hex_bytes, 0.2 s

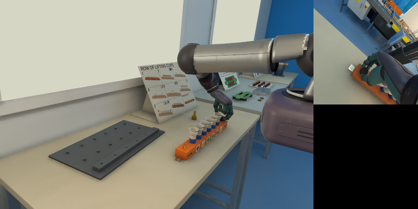R 338 362 1039, 0 100 1, 89 0 -46, 18, tips 15 32 124, 25 64 125, 5 65 125, -9 40 61, -21 40 56. Base. Camera 418, 2 29 96, 100 -6 0

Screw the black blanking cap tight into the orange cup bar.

8018017FA7F87FCCD8F768008008008008008008008008007FA7FF7ED7FE8087F0800800800
